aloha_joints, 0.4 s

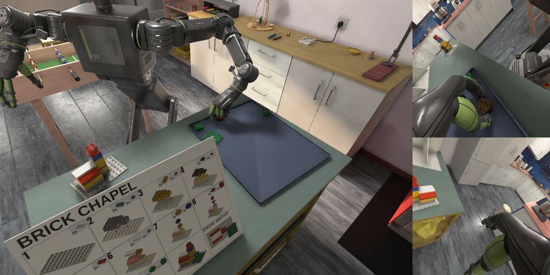R joints 109 47 -87 137 -106 92 -91, 378 -129 227, 0 0 -100, 100 0 0, 96, tips 15 -12 123, 21 106 124, 4 106 125, -13 107 122, -28 104 102. L joints 92 143 -111 113 119 -72 -95, 82 481 25, 0 0 -100, -58 81 0, 36, tips 15 -21 124, 24 -72 125, 6 -73 125, -10 -40 66, -21 -39 60. Torso joints 420. Base. Camera 859 588 626, -71 -16 -69, -22 98 1
[1.613, 2.501, -1.939, 1.975, 2.076, -1.255, -1.656, 0.38, 0.015, -0.021, 0.124, 0.024, -0.072, 0.125, 0.006, -0.073, 0.125, -0.010, -0.040, 0.066, -0.021, -0.039, 0.060, 1.906, 0.823, -1.521, 2.387, -1.842, 1.601, -1.587, 1.00, 0.015, -0.012, 0.123, 0.021, 0.106, 0.124, 0.004, 0.106, 0.125, -0.013, 0.107, 0.122, -0.028, 0.104, 0.102, 0.420, 0.000, 0.000, 0.000]

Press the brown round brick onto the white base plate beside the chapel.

[1.614, 2.497, -1.947, 1.972, 2.075, -1.249, -1.659, 0.33, 0.015, -0.022, 0.124, 0.023, -0.072, 0.126, 0.006, -0.066, 0.125, -0.010, -0.040, 0.066, -0.021, -0.039, 0.060, 1.903, 0.823, -1.524, 2.389, -1.848, 1.600, -1.584, 1.00, 0.015, -0.012, 0.123, 0.021, 0.106, 0.124, 0.004, 0.106, 0.125, -0.013, 0.107, 0.122, -0.028, 0.104, 0.102, 0.422, 0.000, 0.000, 0.000]
